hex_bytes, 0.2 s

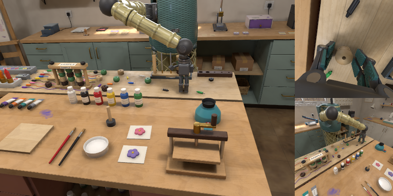R 163 602 1110, 0 100 0, 19 0 98, 58. Base. Camera 1467, -4 51 86, 100 7 0

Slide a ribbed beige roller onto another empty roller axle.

7F5801803800800800D6E800800800
